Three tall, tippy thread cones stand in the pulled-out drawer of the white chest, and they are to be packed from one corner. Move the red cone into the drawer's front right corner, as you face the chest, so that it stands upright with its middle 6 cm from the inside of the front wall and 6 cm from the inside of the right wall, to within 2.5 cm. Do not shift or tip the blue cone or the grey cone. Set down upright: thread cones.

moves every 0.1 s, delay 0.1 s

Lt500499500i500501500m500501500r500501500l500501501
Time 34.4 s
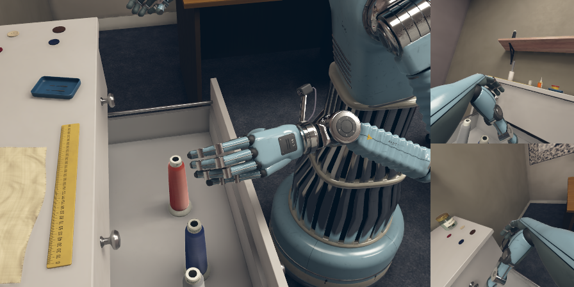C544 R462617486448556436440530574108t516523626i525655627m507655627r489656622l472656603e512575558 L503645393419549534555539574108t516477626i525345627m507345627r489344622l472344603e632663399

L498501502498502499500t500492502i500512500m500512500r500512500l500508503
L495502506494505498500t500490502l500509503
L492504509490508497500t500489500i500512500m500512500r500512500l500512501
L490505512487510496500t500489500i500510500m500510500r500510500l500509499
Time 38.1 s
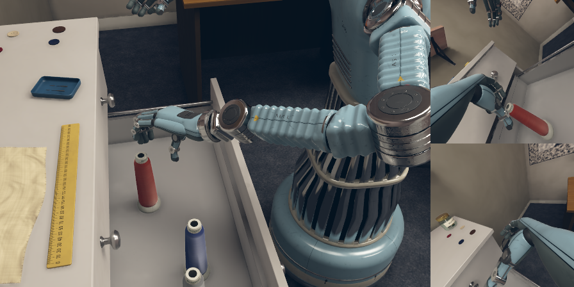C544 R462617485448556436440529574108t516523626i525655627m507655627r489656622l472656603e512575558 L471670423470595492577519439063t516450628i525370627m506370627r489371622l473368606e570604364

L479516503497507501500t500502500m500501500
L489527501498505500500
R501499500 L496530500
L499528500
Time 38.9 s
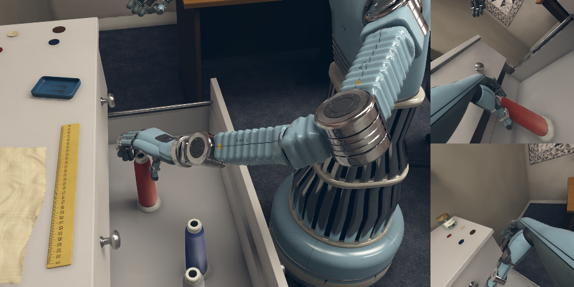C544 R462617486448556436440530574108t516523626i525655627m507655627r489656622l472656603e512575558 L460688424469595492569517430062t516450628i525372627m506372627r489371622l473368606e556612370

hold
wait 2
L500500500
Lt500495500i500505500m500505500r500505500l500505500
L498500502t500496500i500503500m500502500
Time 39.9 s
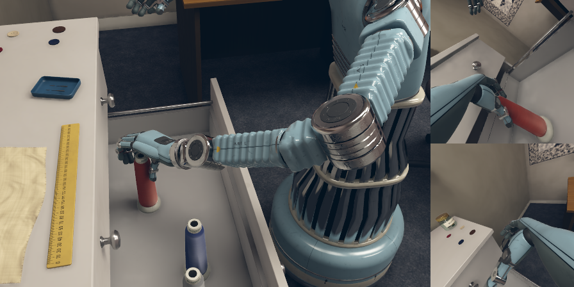C544 R462617486448556436440530574108t516523626i525655627m507655627r489656622l472656603e512575558 L459689425469595492569517430053t516445628i525377627m506376627r489376622l473373606e555614371

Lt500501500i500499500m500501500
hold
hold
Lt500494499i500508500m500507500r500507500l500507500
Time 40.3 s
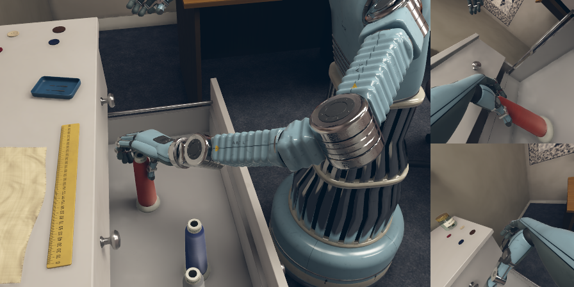C544 R462617486448556436440530574108t516523626i525655627m507655627r489656622l472656603e512575558 L459689426469595492569517430051t516444628i525377627m506377627r489376622l473373606e554614371

Lt500489499i500512500m500512500r500512500l500512500
Lt500489499i500511500m500511500r500512500l500512500
Lt500501500i500498500m500498500r500502500l500502500
Lt500497500i499499499m500498499
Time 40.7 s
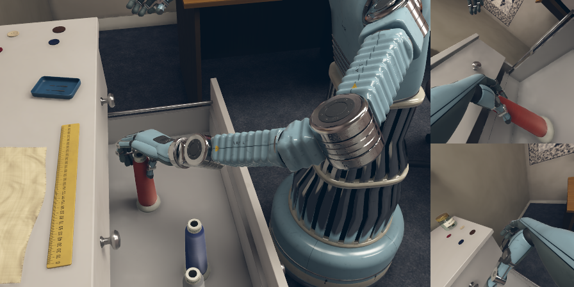C544 R462617486448556436440530574108t516523626i525655627m507655627r489656622l472656603e512575558 L459689426468595492569517430039t517439627i525384628m506384628r489388622l473385606e554614371

Lt500493500i499503499m500500499
L501499500
L502495500t500491499i500508499m500506499r500503500l500503500
L505489499500501500500t500489498i500512499m500510499r500507500l500507500
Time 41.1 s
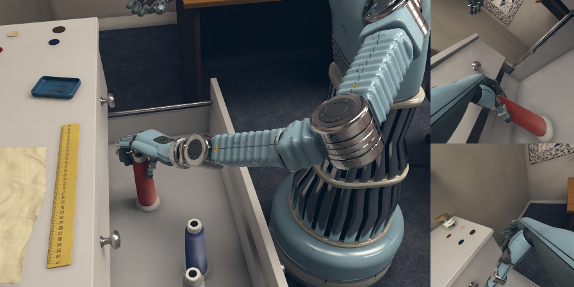C544 R462617486448556436440530574108t516523626i525655627m507655627r489656622l472656603e512575558 L459689426469595492569517430038t517436628i524383627m506381627r489384622l473382606e554614371

L512480500500503500500t500489498m500510499r500507500l500507500
L520475504500506500500r500505500l500505500
L531476512500509500500
L540481521500510500500
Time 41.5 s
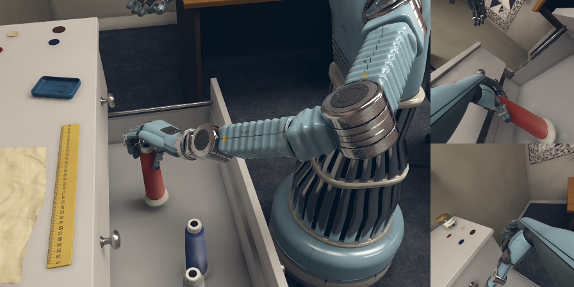C544 R462617486448556436440530574108t516523626i525655627m507655627r489656622l472656603e512575558 L465681427468595494565517426036t516436627i525385628m506383628r489392622l472389606e557606369

L543489529500511500500
L540495536500511500500
L533498543500512500500
L526499548500512500500
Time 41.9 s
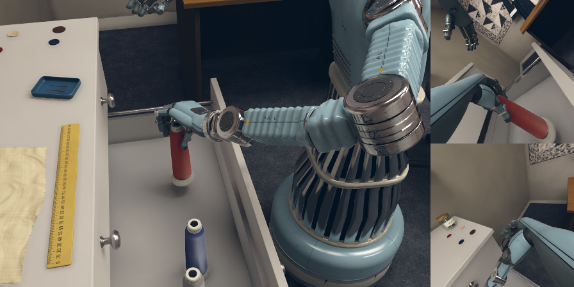C544 R462617486448556435440530574108t516523626i525655627m507655627r489656622l472656603e512575558 L483677440467594499552517416036t516436627i526385628m506383628r489392622l472390606e564602366

L517499551500511500500
L509499553500511500500
L503502551500511499500
L500506547501510499500
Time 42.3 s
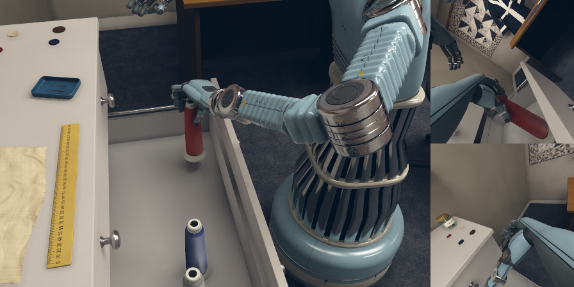C544 R462617486448556436440529574108t516523626i525655627m507655627r489656622l472656603e512575558 L489677463467594504537517408036t516436627i526385628m506383628r489392622l472390606e555606370

L500510537501508500500
L501512526500506500500
L502510515
L502507507
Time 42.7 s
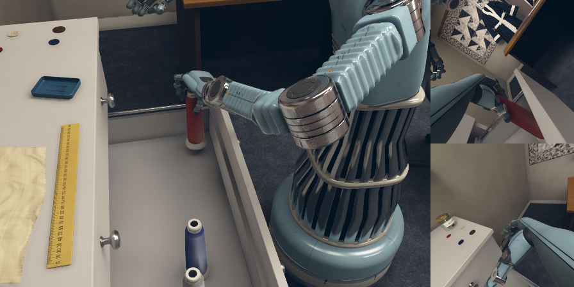C544 R462617486448556436440530574108t516523626i525655627m507655627r489656622l472656603e512575558 L488682478469595508526516405036t516436627i526385628m506383628r489392622l472390606e542611379

L502503502501500501500
hold
L501499500
hold
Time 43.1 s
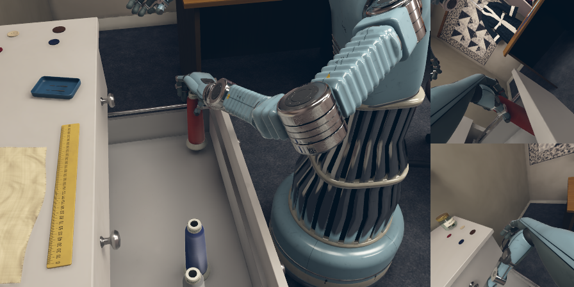C544 R462617486448556436440530574108t516523626i525655627m507655627r489656622l472656603e512575558 L489684479468594508526517405036t516436627i526385628m506383628r489392622l472390606e542614380

L501500500
L501503500501500500500
L501507499502500500500t502488499m500509498
L502510498502500501500
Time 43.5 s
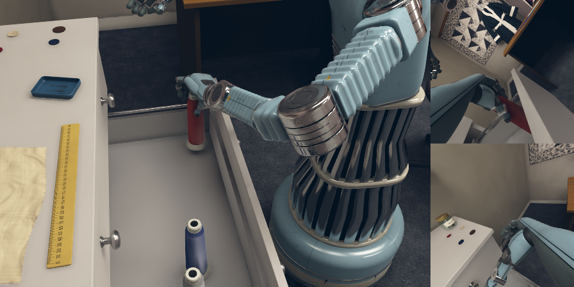C544 R462617486448556436440530574108t516523626i525655627m507655627r489656622l472656603e512575558 L489685479468594509526518405036t516436627i526385628m506383628r489392622l472390606e542615379

L502510499502500501500
L502507499
L500503499t500489498m500508498
L500501500t500490498
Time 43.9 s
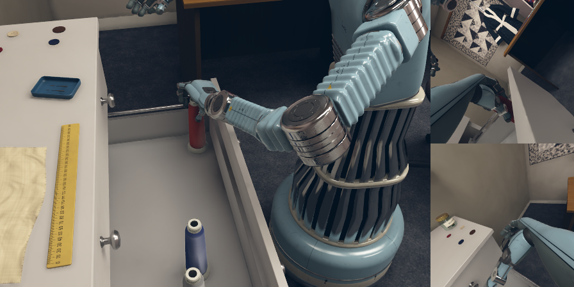C544 R462617486448556436440530574108t516523626i525655627m507655627r489656622l472656603e512575558 L489689479467594512526521406036t517436628i526385628m507383628r489392622l472390606e544621379

Li498509499
Lt501491498
Lt501489498i499510499
Lt501492499i499507499m500506499
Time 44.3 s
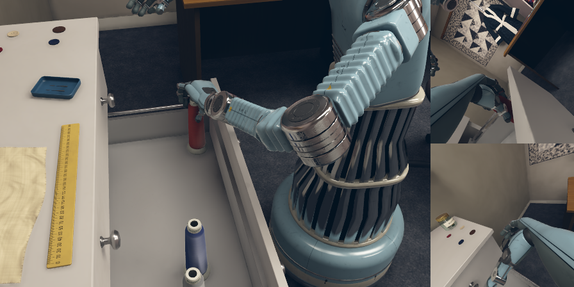C544 R462617486448556436440530574108t516523626i525655627m507655627r489656622l472656603e512575558 L489689479467594512526521406037t517437627i525384628m507383628r489392622l472390606e544621379

L501501500t500498500i500502500m500502500
Lt500502501i500499500m500499500r500499500l500499500
Lt500504501i500497500m500497500r500496500l500496500
L500501500t500505501i500494500m500495500r500493500l500493500
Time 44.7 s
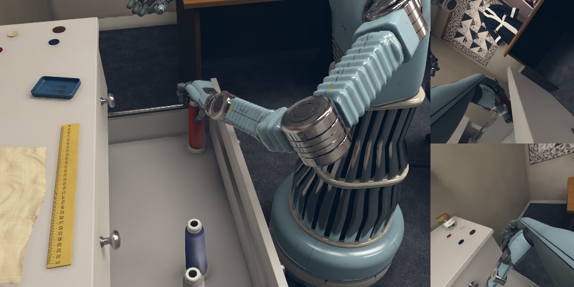C544 R462617486448556436440530574108t516523626i525655627m507655627r489656622l472656603e512575558 L490689479467594512526521406040t517438627i525383628m507382628r489392622l472389606e544621379

Lt499518500i500481499m500483499r500476500l500475500
Lt499521499i500481499m500482499r500479501l500475500
Lt499516499i500487499r500483500l500481499
Lr500490499l500492499
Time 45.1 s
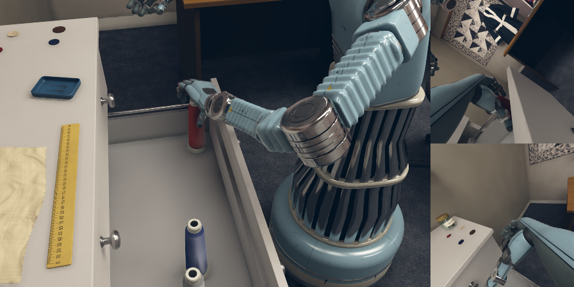C544 R462617486448556436440530574108t516523626i525655627m507655627r489656622l472656603e512575558 L490690479467594511526521406075t516456628i525364627m507365628r489369623l472364607e544621379

Lt500501500m500499500
hold
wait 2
L500499500
L500497500
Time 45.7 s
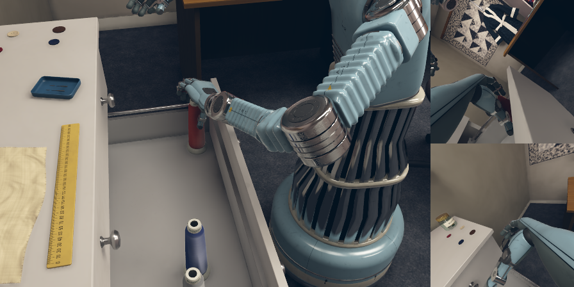C544 R462617486448556436440530574108t516523626i525655627m507655627r489656622l472656603e512575558 L490690479467594511526521406080t516459627i525363627m507362627r489362622l472359606e544621379

L501493500
L501486500
L502473499
L505463498
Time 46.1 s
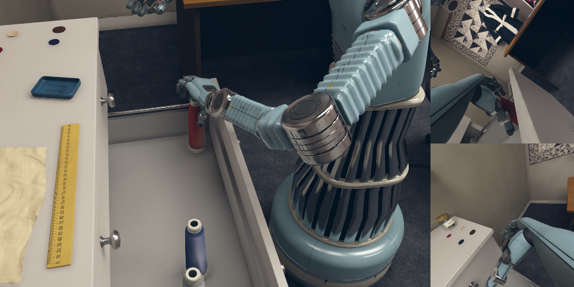C544 R462617486448556436440530574108t516523626i525655627m507655627r489656622l472656603e512575558 L490687479467594511526520406080t516459627i525363627m507362627r489362622l472359606e544618379

L509458497
L513459496
L514465495
L513474496
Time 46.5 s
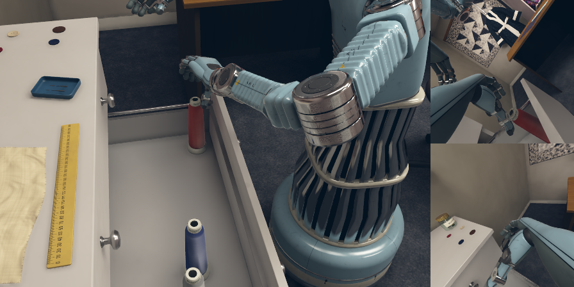C544 R462617486448556436440530574108t516523626i525655627m507655627r489656622l472656603e512575558 L493669477467594511526521406080t516459627i525363627m507362627r489362622l472359606e547604375

L510484497
L506491498
L503496499
L501499500
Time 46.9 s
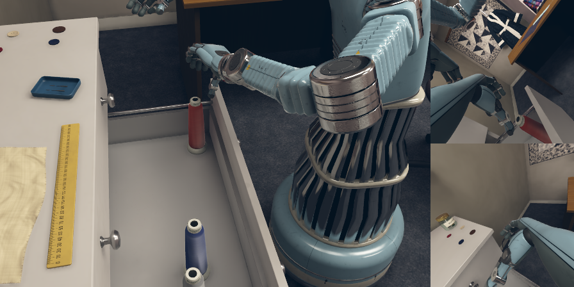C544 R462617486448556435440530574108t516523626i525655627m507655627r489656622l472656603e512575558 L498661476467594511526521406080t516459627i525363627m507362627r489362622l472359606e551597373

hold
hold
hold
hold
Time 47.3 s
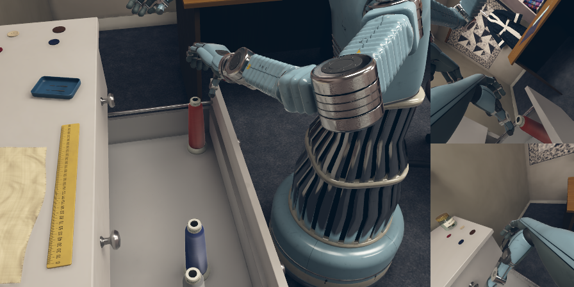C544 R462617486448556436440530574108t516523626i525655627m507655627r489656622l472656603e512575558 L498661476467594511526521406080t516459627i525363627m507362627r489362622l472359606e551597373

hold
hold
hold
hold
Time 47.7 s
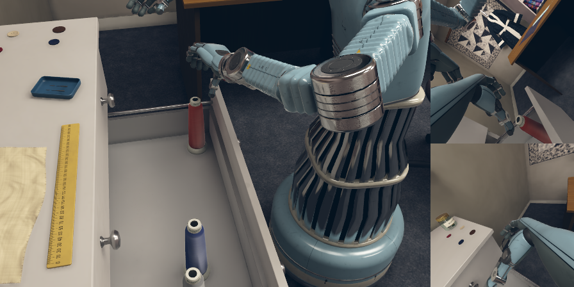C544 R462617486448556436440530574108t516523626i525655627m507655627r489656622l472656603e512575558 L498661476467594511526521406080t516459627i525363627m507362627r489362622l472359606e551597373

done
